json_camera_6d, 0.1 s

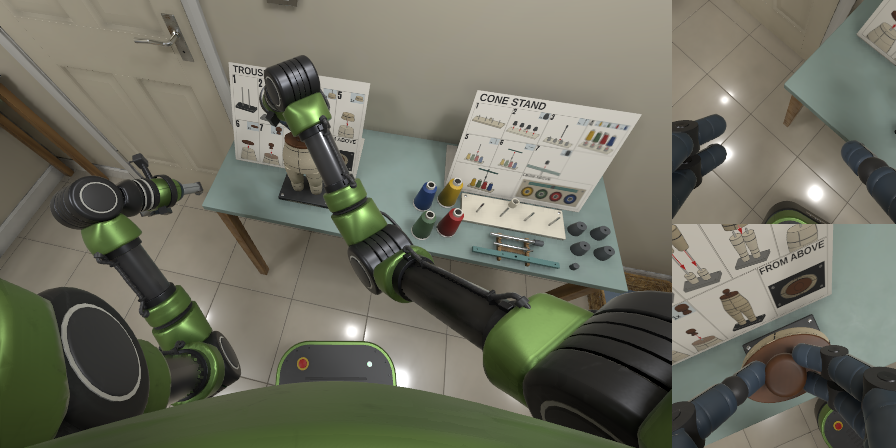R -92 -231 748, 19 18 97, 85 46 -25, 19, tips 0 -20 145, 12 14 146, -12 19 147. L -375 -59 709, -21 0 98, 91 -37 20, 82, tips 0 50 145, 12 -49 146, -12 -49 147. Base. Camera 1595, 0 -46 -89
{"right": {"position": [-0.092, -0.231, 0.748], "rotation": [0.490, -0.870, 0.063, 0.851, 0.461, -0.251], "gripper": 0.019, "thumb": [0.000, -0.020, 0.145], "index": [0.012, 0.014, 0.146], "middle": [-0.012, 0.019, 0.147]}, "left": {"position": [-0.375, -0.059, 0.709], "rotation": [-0.361, -0.929, -0.080, 0.908, -0.370, 0.197], "gripper": 0.082, "thumb": [0.000, 0.050, 0.145], "index": [0.012, -0.049, 0.146], "middle": [-0.012, -0.049, 0.147]}, "base": [0.000, 0.000, 0.000]}

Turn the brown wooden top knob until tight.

{"right": {"position": [-0.094, -0.233, 0.746], "rotation": [0.730, -0.681, -0.055, 0.622, 0.697, -0.357], "gripper": 0.023, "thumb": [0.000, -0.023, 0.145], "index": [0.012, 0.017, 0.146], "middle": [-0.012, 0.021, 0.147]}, "left": {"position": [-0.375, -0.059, 0.709], "rotation": [-0.361, -0.929, -0.081, 0.908, -0.370, 0.198], "gripper": 0.082, "thumb": [0.000, 0.050, 0.145], "index": [0.012, -0.049, 0.146], "middle": [-0.012, -0.049, 0.147]}, "base": [0.000, 0.000, 0.000]}
